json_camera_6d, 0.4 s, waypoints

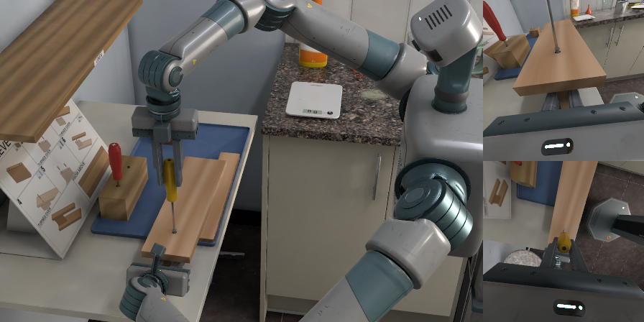R -154 38 1500, 1 82 57, 99 5 -9, 27. L -153 229 1627, 18 -17 97, 98 10 -16, 18. Base. Camera 1136, 0 -83 -56
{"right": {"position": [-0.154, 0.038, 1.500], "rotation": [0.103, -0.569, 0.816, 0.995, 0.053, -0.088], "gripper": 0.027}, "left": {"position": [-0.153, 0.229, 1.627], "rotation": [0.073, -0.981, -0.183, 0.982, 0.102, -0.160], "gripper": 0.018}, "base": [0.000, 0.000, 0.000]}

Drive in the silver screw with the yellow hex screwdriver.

{"right": {"position": [-0.154, 0.040, 1.502], "rotation": [0.132, -0.564, 0.815, 0.991, 0.075, -0.109], "gripper": 0.056}, "left": {"position": [-0.154, 0.230, 1.628], "rotation": [0.065, -0.983, -0.173, 0.986, 0.090, -0.142], "gripper": 0.000}, "base": [0.000, 0.000, 0.000]}
